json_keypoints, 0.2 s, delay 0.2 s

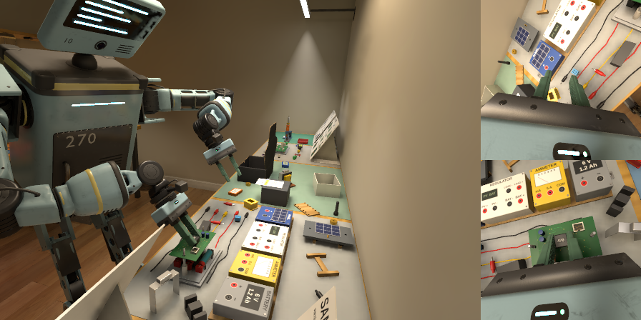R 545 -2 86, 62 20 -76, 30 -95 0, 23. L 474 275 172, 61 2 -79, -64 -58 -51, 35. Base. Camera 997 -478 505, -53 80 -29, 83 56 5
{"right": {"points": [471.1, -25.2, 176.9, 538.8, 18.8, 85.6, 551.7, -22.2, 85.5]}, "left": {"points": [400.9, 271.9, 266.8, 456.8, 258.7, 157.9, 491.7, 290.4, 185.8]}, "base": [0.0, 0.0, 0.000]}

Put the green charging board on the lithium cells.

{"right": {"points": [471.4, -24.6, 167.7, 542.8, 8.6, 76.5, 548.8, -10.4, 76.5]}, "base": [0.1, 0.0, 0.000]}
